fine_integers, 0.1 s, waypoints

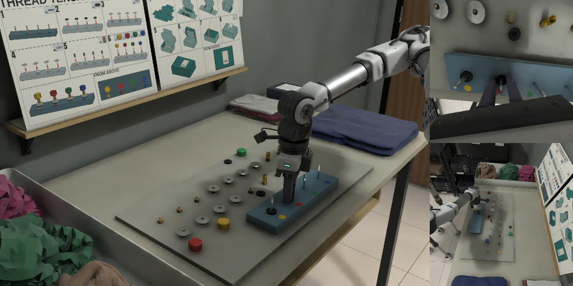R 554 59 51, 0 0 -100, 48 -87 0, 23. Base. Camera -42 793 597, 70 -59 -40, -64 -77 0
55406,5905,5145,-30410,-7866,-63,2263,0,0,0

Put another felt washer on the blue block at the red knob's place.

55440,5909,5071,-30437,-7674,-187,3261,34,-24,-1
